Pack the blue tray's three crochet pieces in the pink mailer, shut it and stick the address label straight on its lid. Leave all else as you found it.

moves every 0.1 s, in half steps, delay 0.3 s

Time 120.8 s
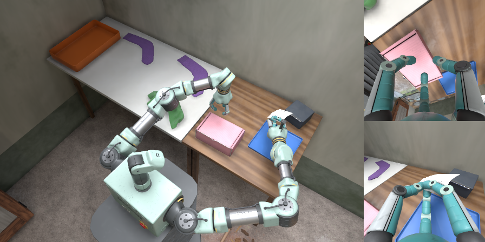C554 R608797460509521597581556480000t500494645i507500645m499507645e588769334 L543797477502600503557496582041t500529647i525485647m475486647e475756462

R375494445491490508500
R371494463491490508500
R369496483491490508500
R368498510492492506500
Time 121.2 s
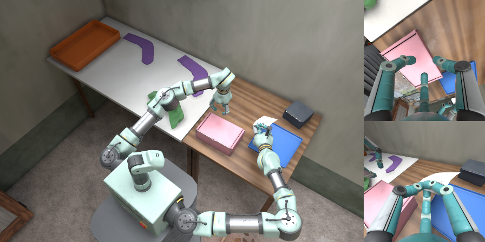C554 R585797447502528596578559481000t500494645i507500645m499507645e588769322 L543797477502600503557496582041t500529647i525485647m475486647e475756462

R369498532494494506500
R376498547494494504500e503498598
R388498551496494505500e497494602
R411498544
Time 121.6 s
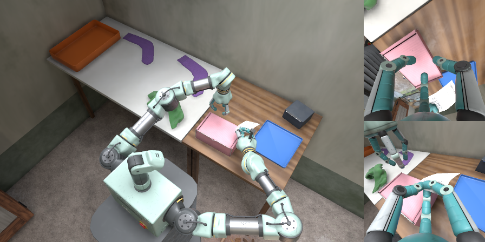C554 R563797443496532595577562482000t500494645i507500645m499507645e588769322 L543797477502600503557496582041t500529647i525485647m475486647e475756462

R434498533
R462498519499498502500
hold
hold
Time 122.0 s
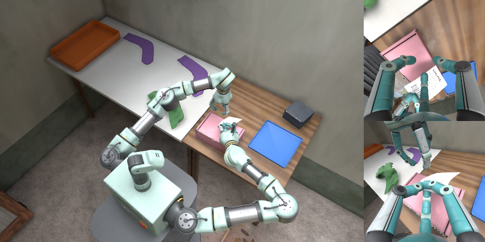C554 R544797451492535593576563483000t500494645i507500645m499507645e588767340 L543797477502600503557496582041t500529647i525485647m475486647e475756462

R496496499
hold
hold
R497498501501502504500
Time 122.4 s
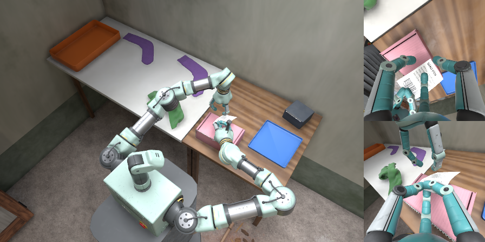C554 R539797453491535593575564483000t500494645i507500645m499507645e587767345 L543797477502600503557496582041t500529647i525485647m475486647e475756462

R497500501501504509500
R497504501502504518500
R496506501502506524500e511560493
R496508501505506529500
R494508500504506531500e509578492
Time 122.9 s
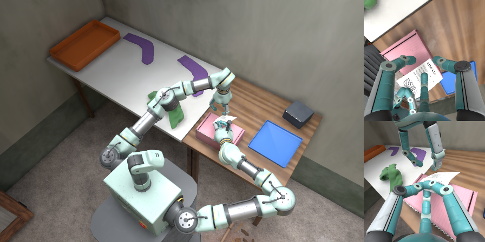C554 R539797453491535593573566482000t500494645i507500645m499507645e587768345 L543797477502600503557496582041t500529647i525485647m475486647e475756462

R496508501504506533500e508582490
R496508501504506531500e505580491 Le505506497
R496506501504506527500e503570491
R496504501504506518500
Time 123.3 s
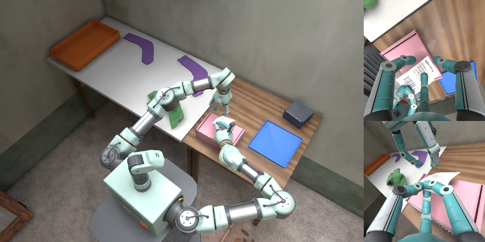C554 R539799454489531594560578482000t500494645i507500645m499507645e589777344 L543797477502600503557496582041t500529647i525485647m475486647e475756462

hold
R496498501501502504500
hold
hold
